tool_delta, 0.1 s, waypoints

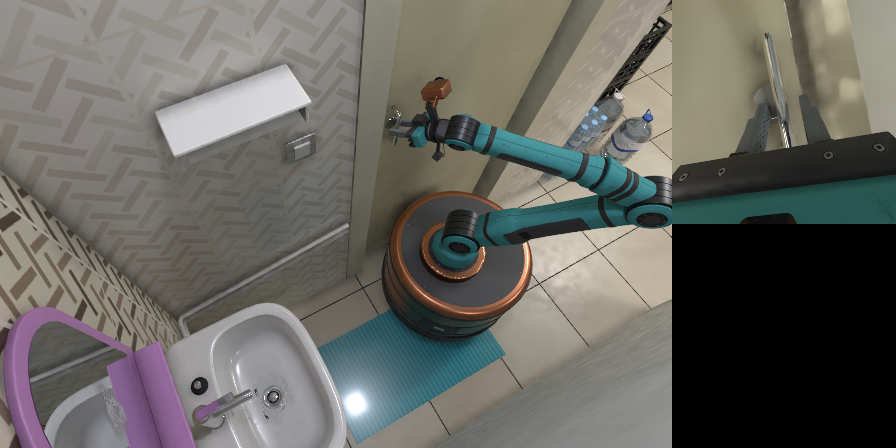R 195 1066 904, -70 50 50, -58 0 -81, 36. Camera 2103, 0 88 47, 100 0 0

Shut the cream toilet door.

R500500500500499500500
